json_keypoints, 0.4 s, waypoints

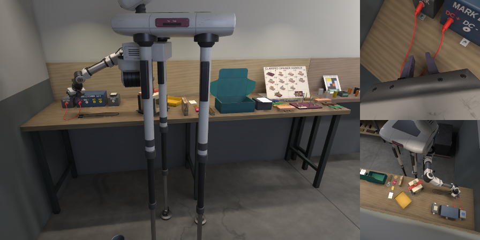R 807 -271 893, 49 -18 -86, -46 -88 -8, 29. Base. Camera -178 1101 1366, 13 -92 -38, -99 -14 0
{"arm": {"points": [749.0, -250.0, 995.9, 818.5, -249.7, 895.1, 796.2, -292.6, 891.2]}, "base": [0.0, 0.0, 0.000]}

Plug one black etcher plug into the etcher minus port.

{"arm": {"points": [682.4, -244.6, 980.7, 742.0, -218.0, 877.1, 741.3, -266.6, 875.6]}, "base": [-0.1, 0.0, 0.000]}
